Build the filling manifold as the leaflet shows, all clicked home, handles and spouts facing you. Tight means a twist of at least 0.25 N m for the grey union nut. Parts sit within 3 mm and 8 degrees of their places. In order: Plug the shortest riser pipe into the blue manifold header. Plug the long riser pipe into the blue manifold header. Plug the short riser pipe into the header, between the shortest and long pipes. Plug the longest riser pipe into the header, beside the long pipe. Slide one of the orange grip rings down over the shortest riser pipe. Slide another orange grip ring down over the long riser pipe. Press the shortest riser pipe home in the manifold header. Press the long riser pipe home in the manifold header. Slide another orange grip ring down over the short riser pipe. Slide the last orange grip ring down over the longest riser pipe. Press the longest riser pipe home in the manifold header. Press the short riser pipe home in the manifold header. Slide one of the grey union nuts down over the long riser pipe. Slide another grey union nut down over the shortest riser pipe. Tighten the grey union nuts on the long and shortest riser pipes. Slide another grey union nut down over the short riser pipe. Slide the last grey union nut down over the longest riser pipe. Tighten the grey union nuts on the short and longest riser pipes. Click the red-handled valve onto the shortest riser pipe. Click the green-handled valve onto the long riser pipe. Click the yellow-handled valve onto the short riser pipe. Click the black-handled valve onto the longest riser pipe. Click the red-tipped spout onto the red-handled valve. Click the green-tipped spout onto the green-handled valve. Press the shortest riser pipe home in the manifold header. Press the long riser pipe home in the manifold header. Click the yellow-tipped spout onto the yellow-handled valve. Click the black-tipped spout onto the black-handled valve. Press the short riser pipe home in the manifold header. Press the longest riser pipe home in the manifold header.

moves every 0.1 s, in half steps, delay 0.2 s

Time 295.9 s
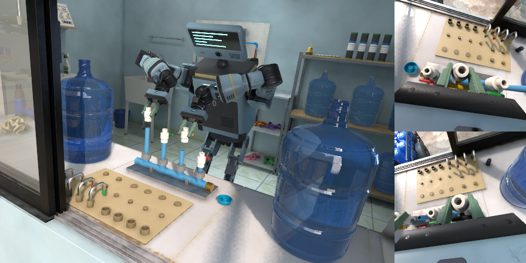C516 R448577564467574442413499549036e426520660 L492589538468574441413501549036e583518570

hold
hold
hold
hold
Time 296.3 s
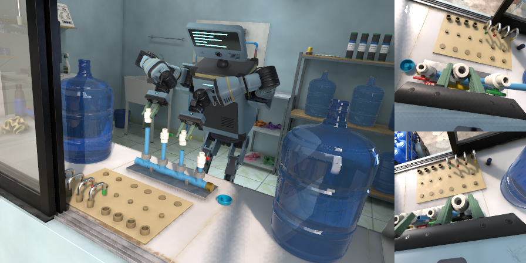C516 R448578564467574442413499549036e426520659 L491592540468574442413501549036e580521570

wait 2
R500506500 L499508498
R499516498499500498500 L499516498500502500500
R499526498 L499526498
R498532501e498512496 L501530497497502499500
R500530500e500510496 L500530500e492512497
R500526500e500510496 L500526500e493508499
